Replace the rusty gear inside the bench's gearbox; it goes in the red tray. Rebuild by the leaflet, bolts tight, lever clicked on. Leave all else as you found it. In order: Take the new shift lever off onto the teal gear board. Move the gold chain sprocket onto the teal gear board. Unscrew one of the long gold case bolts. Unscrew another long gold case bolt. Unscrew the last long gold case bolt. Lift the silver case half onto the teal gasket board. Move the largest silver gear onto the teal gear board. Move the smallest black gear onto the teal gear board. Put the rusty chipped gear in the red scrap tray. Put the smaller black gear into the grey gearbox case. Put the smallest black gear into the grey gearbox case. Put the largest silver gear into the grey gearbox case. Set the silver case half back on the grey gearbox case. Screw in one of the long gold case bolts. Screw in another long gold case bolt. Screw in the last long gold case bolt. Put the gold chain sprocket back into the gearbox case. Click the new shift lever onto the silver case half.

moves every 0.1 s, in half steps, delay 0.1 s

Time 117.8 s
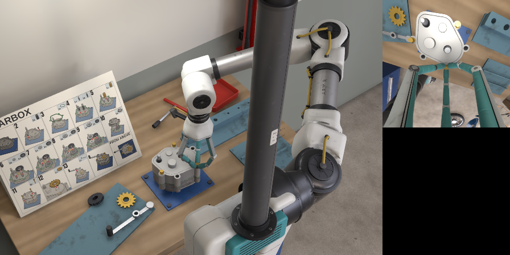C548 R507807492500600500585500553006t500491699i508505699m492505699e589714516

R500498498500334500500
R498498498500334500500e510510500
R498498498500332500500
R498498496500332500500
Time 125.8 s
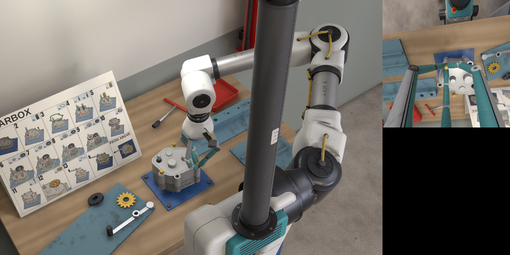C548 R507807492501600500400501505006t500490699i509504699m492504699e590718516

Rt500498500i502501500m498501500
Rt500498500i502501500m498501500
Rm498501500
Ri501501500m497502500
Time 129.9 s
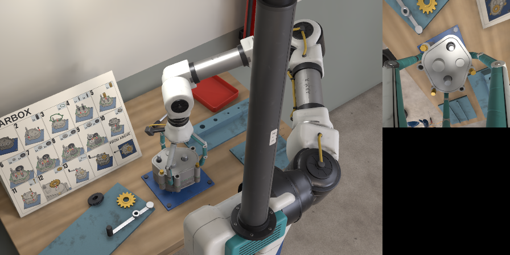C548 R493817498500600500536500593118t500436700i559533700m444533699e574716518

R498498498t500511500i485493500m513492500
Rt500521499i471486499m526484498
Rt500528498i464481497m534480496
R498496498t500528498i463483497m534479496
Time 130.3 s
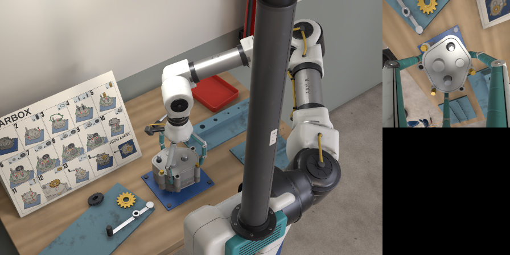C548 R493816498500600500536500593114t500438699i559530699m446532699e574716519

R498480498i463482497m534480496
R498462498t500528498i462482497m534479496
R498458498
R498464498i464481497m535480496
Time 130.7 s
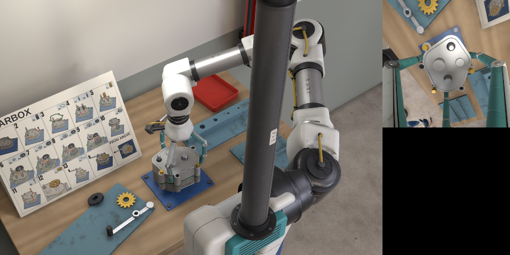C548 R493814498500600500536500593113t500438699i558531699m446531699e575716518

hold
Ri464479497
R498490498
hold
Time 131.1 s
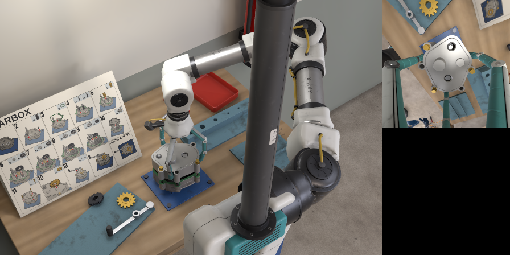C548 R493811498500600500536500593115t500438699i559533699m445532699e575714518

hold
Ri464477497m537480496
R498490498
R498472498e510486496
R498448498e510474492
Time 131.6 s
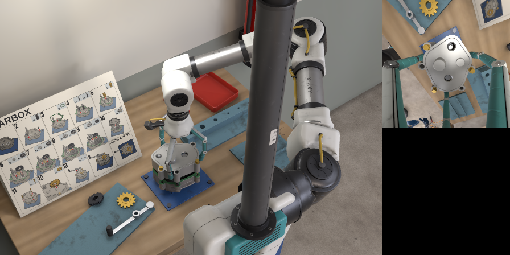C548 R493811498500600500536500593118t500437699i561533699m445533699e575714518

R498424498
R498406496
R502396496
R510398498
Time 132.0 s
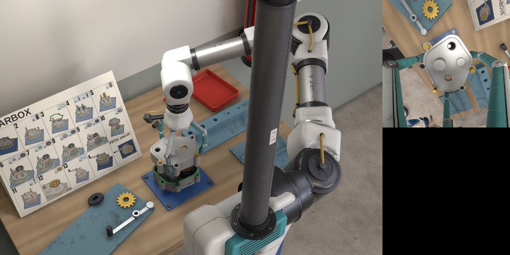C548 R493802499500600500536500593118t500437699i562533699m445534699e577709517

R540416511e558480484
R575442526e595494478
R615474541e633516471
R643498552e657540462
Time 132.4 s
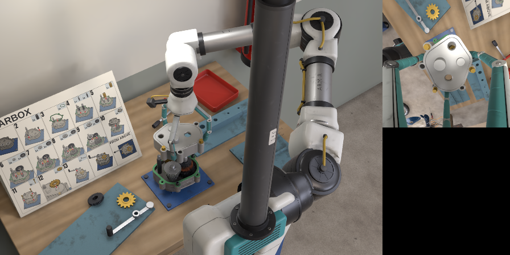C548 R497789500500600500536500593118t500437699i562533699m445534699e584705514

R657518558e667560452
R661532558e668570440
R659546556e658574430
R657556554i461476497m536478496e646580422
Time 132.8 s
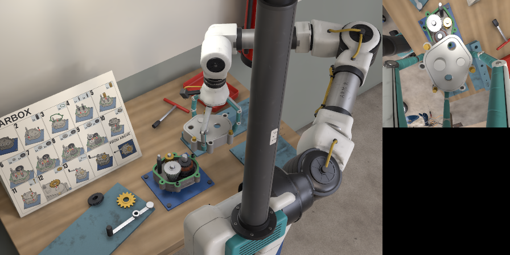C548 R520791509500600500536500593118t500437699i562533699m445534699e609712508

R653566552e628580417
R649576552e616580415
R639584550
R629590545
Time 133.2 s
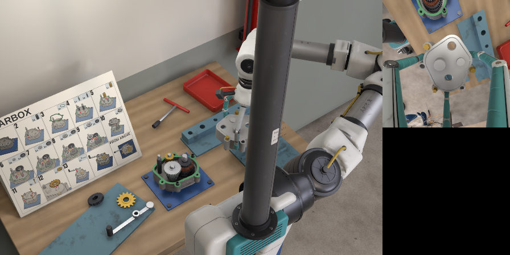C548 R544801519499600500536500593118t500437699i562533699m445534699e630724496

R603590535
R575590524
R544580513
R522568505
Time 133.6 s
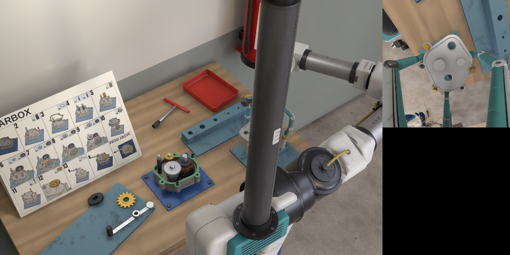C548 R562817525500600500536500593118t500437699i562533699m445534699e641733485

R508552500
R502540496t500522499i471481499m527483498
R498522496t500507500i490494500m509494500
R498510496t500499500i500501500m499500500
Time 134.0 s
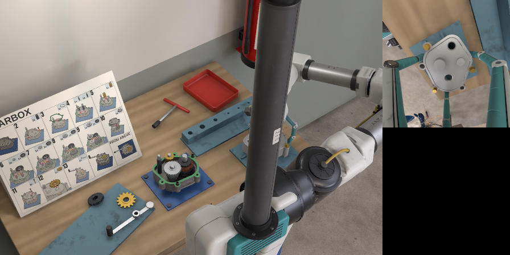C548 R565827526500600500536500593119t500437699i562533699m445534699e641734485

Rt500499500i501501500m499501500
Rt500499500i501501500m499501500
Rt500498500i502501500m499501500
Rt500493500i504503500m496502500
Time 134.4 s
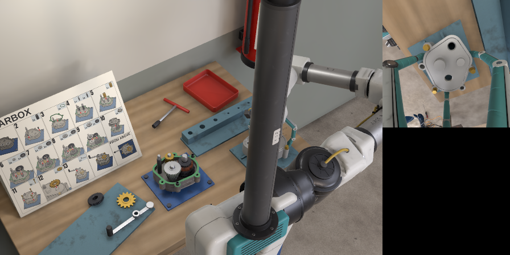C548 R565829526500600500536500593124t500434699i564534699m443535699e641734485

Rt500491500i505504500m494502500
Rt500494500i502503500
Rt500499500i498501500m498500500
Ri496499500
Ri496498500
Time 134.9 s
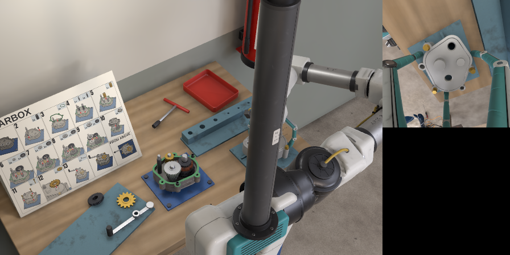C548 R565829526500600500536500593135t500427699i566538699m437537699e641734485

Rt500500501
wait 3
R500476498
R500454498
R498428498
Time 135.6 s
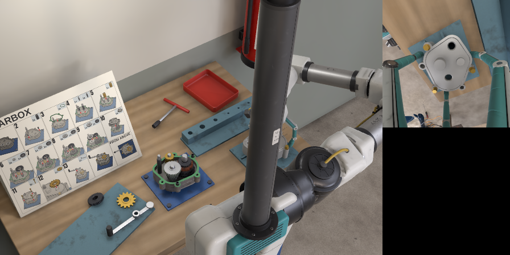C548 R565827526500600500536500593133t500427700i563536699m437537699e641734485

R494414496t500502500i496498501m503498501
R474410487500508500500t500508500i491495501m508495501
R449412477500518500500t500511500i489494500m511493500
R413420462500532500500t500511500i490495500m509494500
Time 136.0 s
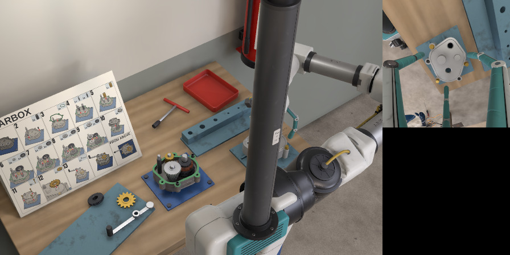C548 R563815526500600500538500593121t500432700i557533700m442534700e642734484

R381432447500544500500t500511500i490494500m509494500
R360442438500552498500t500512500i490494500m510494500e412446584
R350450432500556500500t500512500i490494500m510494500e392442589
R346456430498556500500t500512500i490494500m510494500e378434587
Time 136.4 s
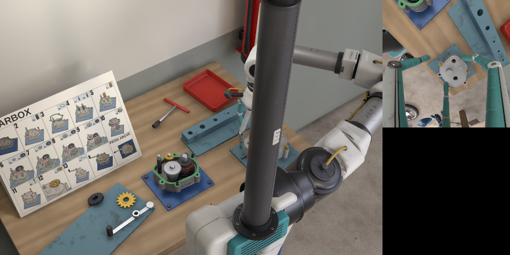C548 R546805518500600501558499582091t500447700i544526700m455526700e633728494

R346460430500558502500t500512500i490494500m511494500
R346468430500558502500t500512500i490494500m511494500
R344474430500560502500t500504499i495497499m505497499
R342484428498560502500t500501500i499499500m501499500e341456556
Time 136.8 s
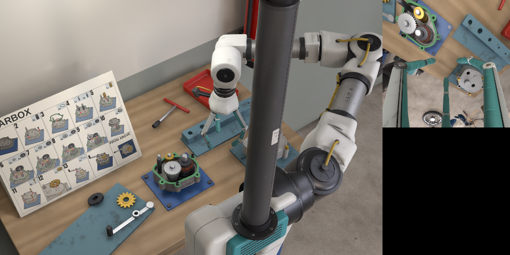C548 R522799508501600501580499560061t500463700i532518700m468518700e612718507

R344490428500558502500t500502500i498499500m502499500e335460544
R356496432500554502500t500508499i492496499m508496499e345464530
R375500441500546502500t500501500i499500500m501500500
R409506458500534502500t500499500i501501500m499501500
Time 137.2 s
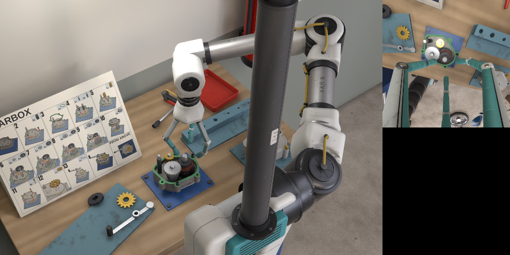C548 R498798498501600500594499533051t500467699i527516699m473516699e585710516

R441514470500522502500t500498501
R470514485
R488510492500506502500
hold
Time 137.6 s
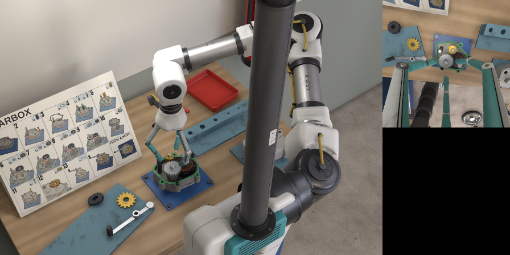C548 R488800493501600500598499521057t500465700i530518699m470517699e572709517

hold
hold
hold
R498484498
R498474498
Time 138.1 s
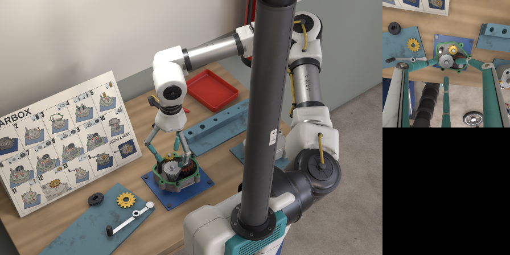C548 R488800493500600500598500520057t500465700i530518699m470518699e571709517

R498482498
R500506496
R500538496
R500560496
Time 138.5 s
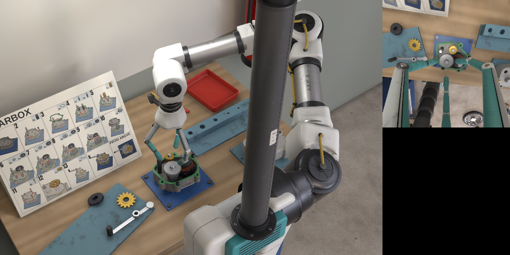C548 R488798493500600500598500520057t500465700i530518699m470518699e572708517

R500568496
R500562496
R498550498e496524506
R500536498e496512502
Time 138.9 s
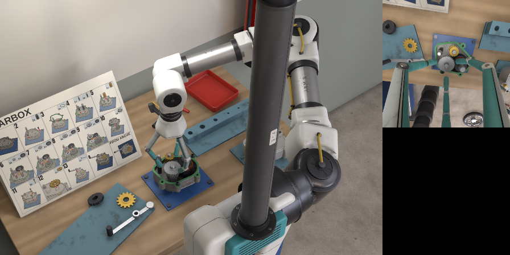C548 R488808493500600500598500520057t500465700i530518699m470518699e570713518

R500522498e496508500
hold
hold
Rt500503500i498499500m502499500
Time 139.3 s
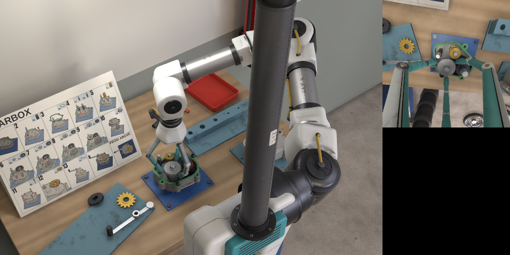C548 R488813493500600500598500520057t500465700i530518699m470518699e569715519

Rt500505500i496498500m504498500
Rt500505500
Rt500506500i496498500m504498500
Rt500501500i496498500m504497500
